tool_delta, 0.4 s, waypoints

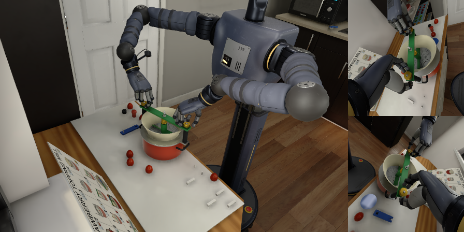R -91 625 943, 0 100 0, 67 0 -75, 35, tips 15 22 124, 24 72 126, 6 72 126, -10 41 66, -21 40 60. L 91 626 810, 1 100 -1, 98 -1 -18, 34, tips 15 -22 124, 24 -71 125, 6 -71 125, -10 -40 66, -22 -40 59. Camera 827, 4 59 81, 100 -6 0

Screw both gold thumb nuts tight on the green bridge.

R500500500499500413501t500500500i500500500m500500500r500500499l500500500 L501498499500501413501t500500500m500499500r500500500l500500499
